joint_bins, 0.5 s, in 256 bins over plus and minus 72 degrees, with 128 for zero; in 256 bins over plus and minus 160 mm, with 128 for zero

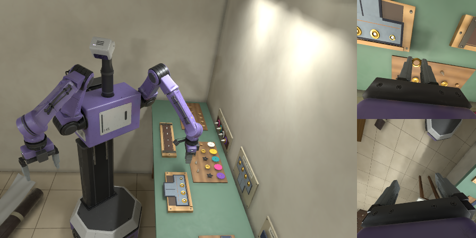R joints 165 -15 -54 102 51 -98 -26, 360 -466 335, 0 0 -100, 0 100 0, 94. L joints 150 -13 -6 110 34 -51 51, 478 240 93, -1 1 -100, -79 61 1, 25. Torso joints 738. Base. Camera 1165 -666 1099, -55 63 -55, 69 72 12

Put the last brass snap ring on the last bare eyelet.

128 128 128 128 128 128 128 255 112 131 142 112 109 134 152 0 128 128 128 128
